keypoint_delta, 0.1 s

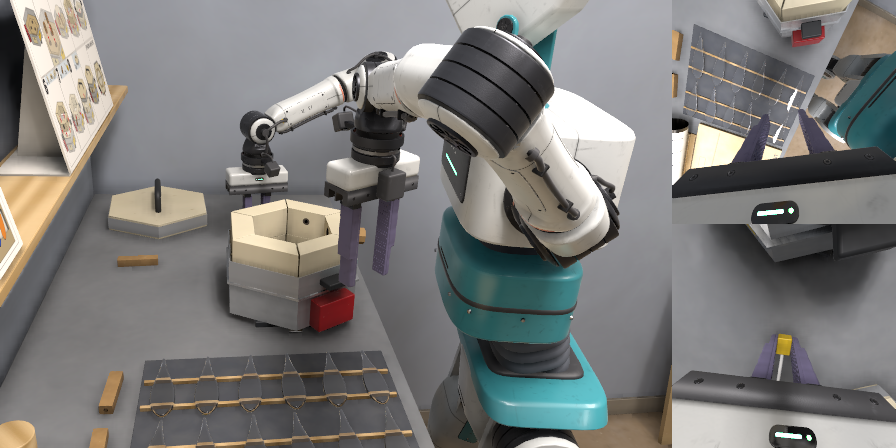R -140 619 1307, 0 100 1, -94 0 -34, 24. L 69 416 796, 0 100 0, 77 0 64, 53. Base. Camera 1493, 3 40 92, 100 -7 0

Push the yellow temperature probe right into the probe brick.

R500500500478500492522500508 B500500500
